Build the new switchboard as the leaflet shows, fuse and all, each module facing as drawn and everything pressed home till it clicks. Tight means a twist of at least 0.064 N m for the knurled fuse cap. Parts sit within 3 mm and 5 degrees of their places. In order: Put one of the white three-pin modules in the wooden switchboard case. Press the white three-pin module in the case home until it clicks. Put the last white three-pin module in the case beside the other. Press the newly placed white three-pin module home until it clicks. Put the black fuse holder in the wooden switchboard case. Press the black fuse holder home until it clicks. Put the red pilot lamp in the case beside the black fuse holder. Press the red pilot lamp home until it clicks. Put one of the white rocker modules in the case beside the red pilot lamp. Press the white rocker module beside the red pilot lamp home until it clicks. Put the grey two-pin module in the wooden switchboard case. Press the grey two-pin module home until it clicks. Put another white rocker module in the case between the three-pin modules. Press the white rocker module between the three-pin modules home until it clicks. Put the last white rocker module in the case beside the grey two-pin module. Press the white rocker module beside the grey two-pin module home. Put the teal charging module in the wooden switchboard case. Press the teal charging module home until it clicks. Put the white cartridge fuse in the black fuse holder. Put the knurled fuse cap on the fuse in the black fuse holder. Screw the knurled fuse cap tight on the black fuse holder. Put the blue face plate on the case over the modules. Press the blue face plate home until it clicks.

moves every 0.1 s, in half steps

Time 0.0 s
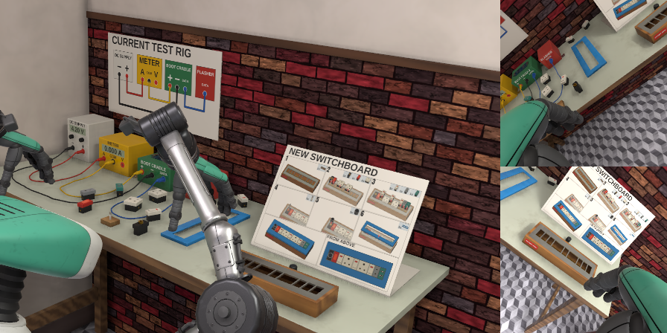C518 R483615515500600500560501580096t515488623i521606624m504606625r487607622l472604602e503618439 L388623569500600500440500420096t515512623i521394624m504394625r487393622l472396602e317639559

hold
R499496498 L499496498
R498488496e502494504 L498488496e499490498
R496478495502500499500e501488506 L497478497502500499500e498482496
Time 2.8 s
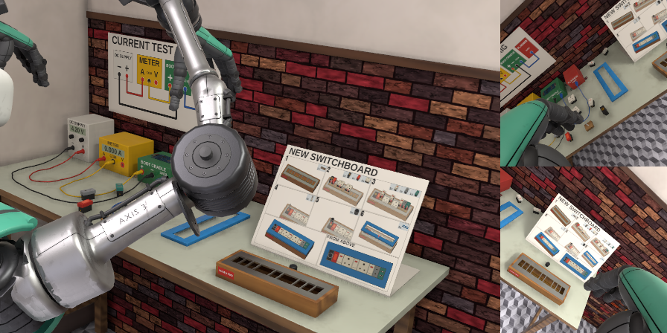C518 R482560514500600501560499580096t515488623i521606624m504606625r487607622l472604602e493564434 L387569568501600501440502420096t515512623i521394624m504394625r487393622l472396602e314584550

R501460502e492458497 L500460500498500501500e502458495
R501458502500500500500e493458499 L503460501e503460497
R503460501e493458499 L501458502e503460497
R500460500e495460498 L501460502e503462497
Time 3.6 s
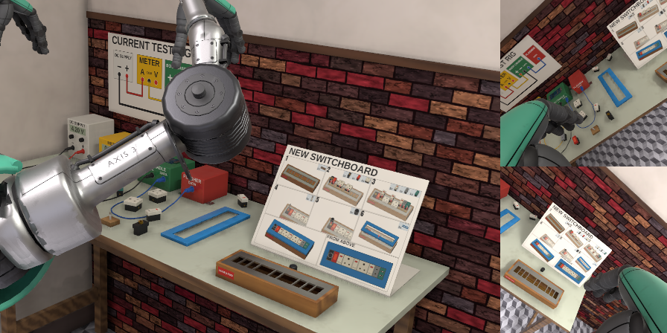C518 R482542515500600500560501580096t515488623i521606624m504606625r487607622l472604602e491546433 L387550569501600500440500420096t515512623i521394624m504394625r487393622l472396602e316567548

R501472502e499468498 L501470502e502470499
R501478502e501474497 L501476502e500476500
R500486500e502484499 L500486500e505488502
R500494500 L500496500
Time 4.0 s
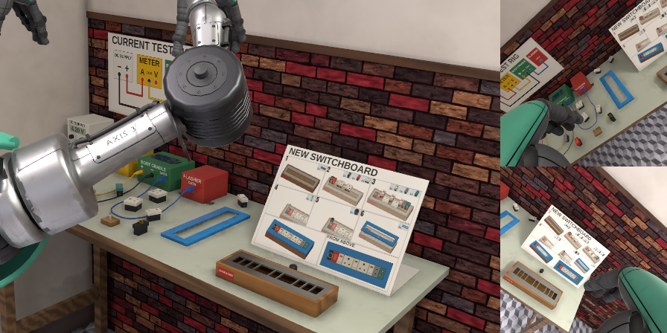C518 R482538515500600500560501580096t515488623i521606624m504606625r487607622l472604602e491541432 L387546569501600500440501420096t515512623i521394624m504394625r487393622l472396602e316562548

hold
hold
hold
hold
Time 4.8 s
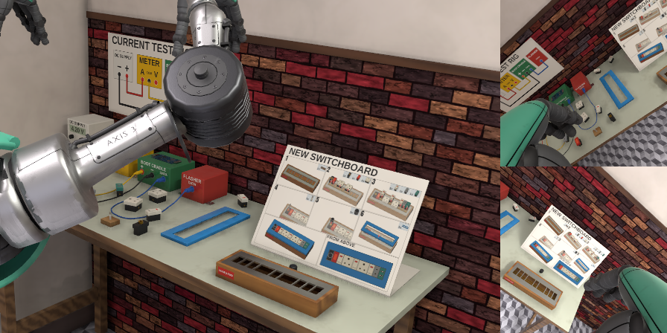C518 R483538515500600500560501580096t515488623i521606624m504606625r487607622l472604602e491541433 L388547569501600500440501420096t515512623i520394624m504404625r487398622l472397603e316562548

Li495500500m502552460r502562461l507560489
Lm502530456r502543450l507556460
Lm501510472r501516459l502528455
Lm500501489r501502481l501505473
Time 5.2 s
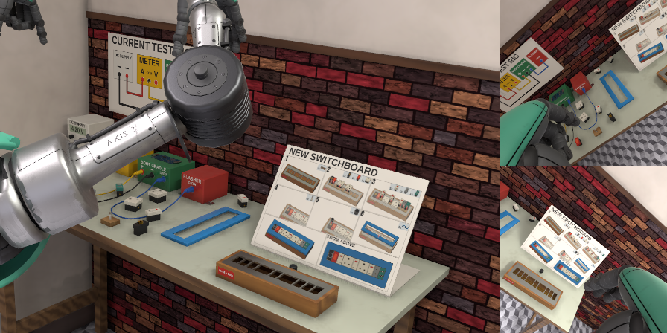C518 R483538515500600500560501580096t515488623i521606624m504606625r487607622l472604602e491541433 L388546569501600500440501420072t515512623i515395624m506456576r490459570l478462566e316562548

Lm500500497l501499492
Lr500500498l501500498
Lr500500499l501500498
Lr500500499l500500498 B501501499
Ll500500498 B504502498
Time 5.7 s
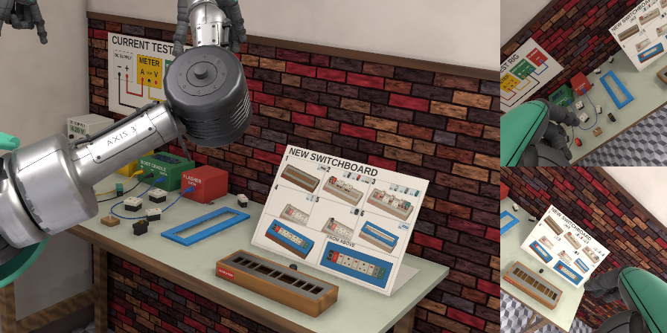C518 R483538515500600500561501580096t515488623i521606624m504606625r487607622l472604602e491541433 L388546569501600500440501420072t515512623i515395624m506456574r490460566l479462561e316562549

B509504496
B514506494
L503502507498500501500l500499499 B518508491
B522510489
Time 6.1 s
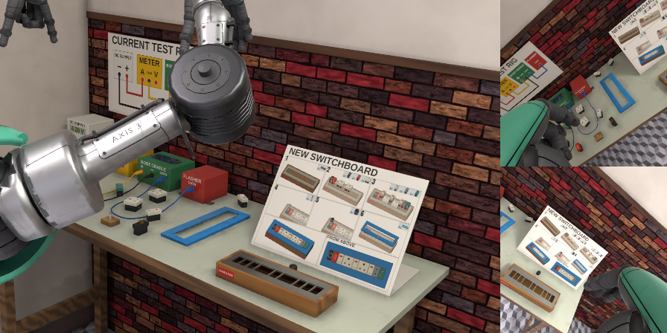C518 R486538520500600500562500578096t515488623i521606624m504606625r487607622l472604602e492541436 L392546576501600500438500421072t515512623i515395624m506456574r490460566l479461560e320562556

B526512487
B530513486
B533514484
B536516483
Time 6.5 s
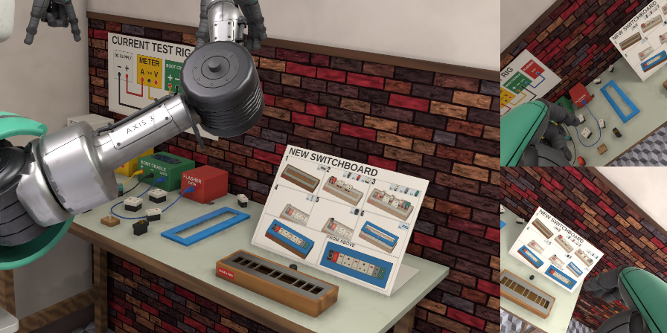C518 R491538528500600500565500576096t515488623i521606624m504606625r487607622l472604602e495541445 L400546587501600500435500424072t515512623i515395624m506456574r490460566l478461560e328562571

B538517482
B540517481
B542518480
B543519480
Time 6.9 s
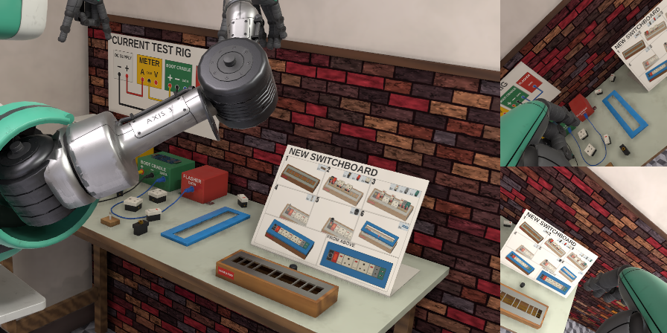C518 R502538541500600500570500571096t515488623i521606624m504606625r487607622l472604602e499541457 L415546606500600500431500428072t515512623i515395624m506456574r490460566l478461560e340562592

B543519479
B543518479
B542518480
B541518481
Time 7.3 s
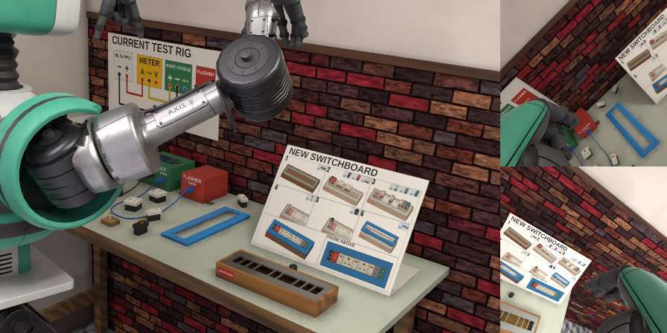C518 R513538553499600500574501567096t515488623i521606624m504606625r487607622l472604602e505541469 L430547624500600500426500432072t515512623i515395624m506456574r490460566l478461560e354562614

B540517481
B538516482
B535516483
B532514484
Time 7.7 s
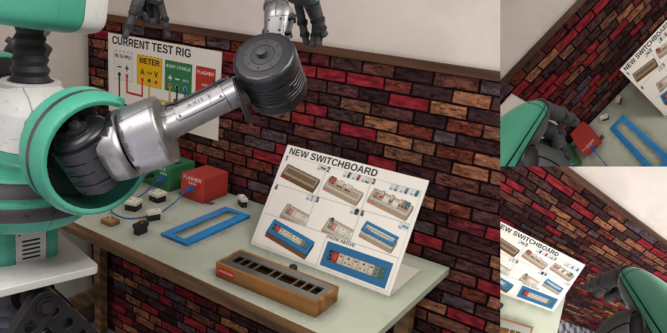C518 R523538563499600500578501563096t515488623i521606624m504606625r487607622l472604602e510541480 L444547638500600500423500436072t515512623i515395624m506456574r490460566l478461560e368562633

R498498497 B528512486
B525511488
B521510490
B517508492
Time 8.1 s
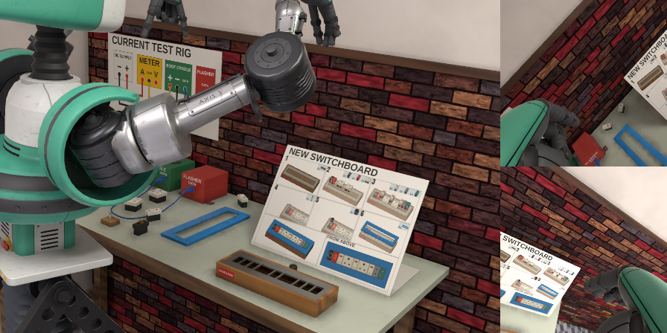C518 R529538568499600500580501561096t515488623i521606624m504606625r487607622l472604602e514541486 L452547646500600500421500439072t515512623i515395624m506456574r490460566l478461560e378562645

B512505494
B508503496
hold
hold
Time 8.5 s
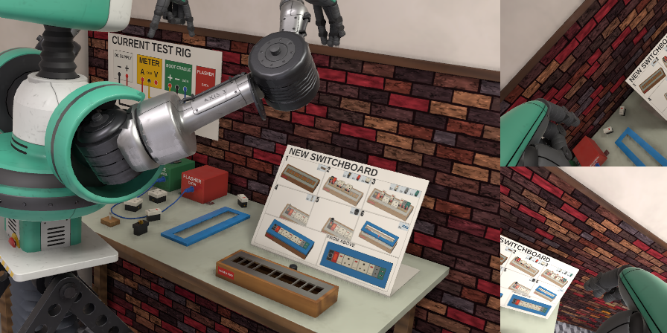C518 R532538570499600500580501560096t515488623i521606624m504606625r487607622l472604602e516541489 L455547649500600499420500440072t515512623i515395624m506456574r490460566l478461560e381562649

hold
hold
hold
hold
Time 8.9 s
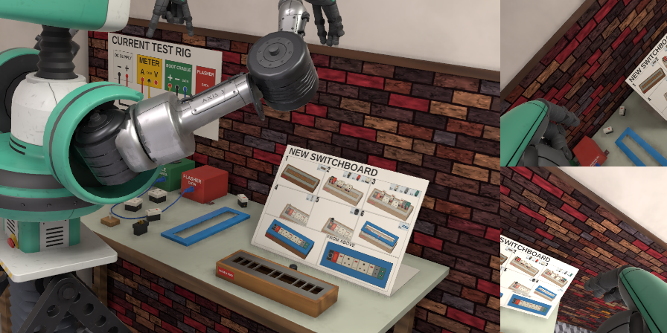C518 R531538570500600500580500560096t515488623i521606624m504606625r487607622l472604602e516541489 L455546648500600500420500440072t515512623i515395624m506456574r490460566l478461560e381562649

hold
hold
hold
hold
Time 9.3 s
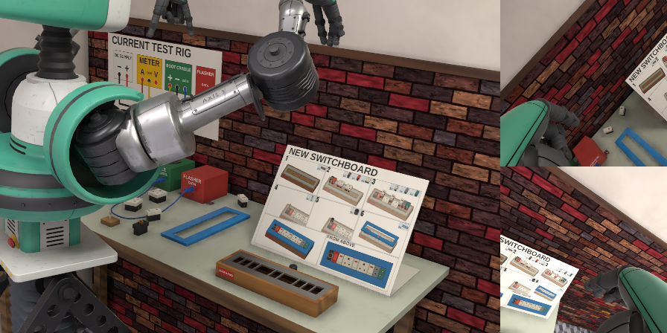C518 R531538570499600500580501560096t515488623i521606624m504606625r487607622l472604602e516541489 L455546648500600500420500440072t515512623i515395624m506456574r490460566l478461560e381562649

hold
L500504503i500502501
L497524515500498500500t500494502i500512502e470504499
L494546529t500489501i500517501e449514499
